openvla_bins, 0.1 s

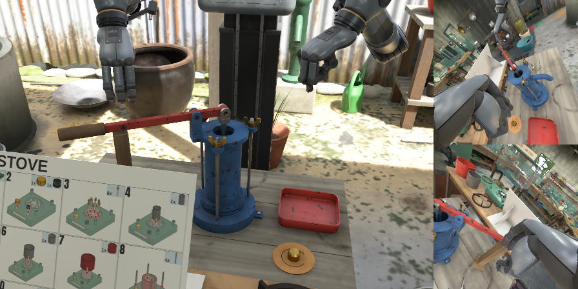R -193 -114 867, 0 85 52, 17 51 -84, 31, tips 17 23 123, 26 71 124, 6 71 124, -15 72 121. L 207 -125 872, 0 86 50, 92 -20 34, 0, tips 25 -43 81, 23 -47 124, 6 -44 75, -13 -40 67. Base. Camera 685, 0 -86 -51

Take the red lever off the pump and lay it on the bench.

132 132 119 128 118 122 85 128 128 128 128 128 128 128 128 128 128 128 128 128 128 128 128 128 128 0 128 128 128 128 128 128 128 128 128 128 128 128 128 128 128
